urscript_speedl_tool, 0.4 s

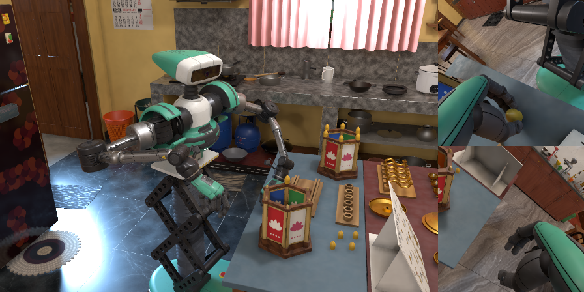R -30 700 1069, 0 100 0, 95 0 -30, 34, tips 15 22 124, 24 71 125, 6 71 125, -10 40 66, -21 39 60. L 210 1010 1585, -1 100 1, 75 0 66, 17, tips 15 -29 125, 21 -61 126, 4 -61 126, -10 -40 66, -21 -39 59. Base. Camera 1031, -1 40 92, 100 2 0

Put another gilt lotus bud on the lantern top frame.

speedl(in_tool([0.000, 0.000, 0.000, 0.00, 0.00, 0.00]), a=5) # right
rq_move(163) # right
set_thumb([0.000, 0.000, 0.000]) # right
set_index([0.000, 0.000, 0.000]) # right
set_middle([0.000, 0.000, 0.000]) # right
set_ring([0.000, 0.000, 0.000]) # right
set_little([0.000, 0.000, 0.000]) # right
speedl(in_tool([0.002, 0.001, -0.030, 0.00, 0.00, 0.00]), a=5) # left
rq_move(250) # left
set_thumb([0.001, -0.011, -0.003]) # left
set_index([0.000, 0.000, 0.000]) # left
set_middle([0.000, 0.000, 0.000]) # left
set_ring([0.000, 0.000, 0.000]) # left
set_little([0.000, 0.000, 0.000]) # left
set_base([0.000, 0.000, 0.000])
